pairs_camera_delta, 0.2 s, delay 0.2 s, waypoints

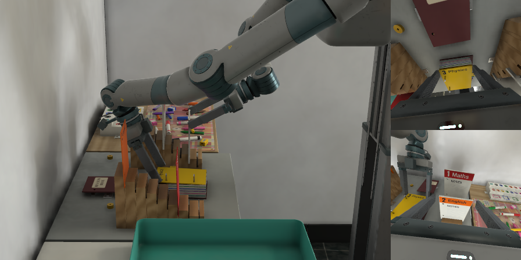R -9 -41 1854, -89 44 16, 0 -34 94, 128. L -108 120 1706, 44 85 29, 4 -34 94, 104. Base. Camera 760, 1 -94 -34

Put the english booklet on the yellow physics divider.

R: position x=+0 y=-2 z=-1 grip=-32 | L: position x=+0 y=+0 z=+0 rotation rx=+0.0 ry=+0.1 rz=-0.1 grip=+23 | base forward=+0 left=+0 turn_left=+0.0
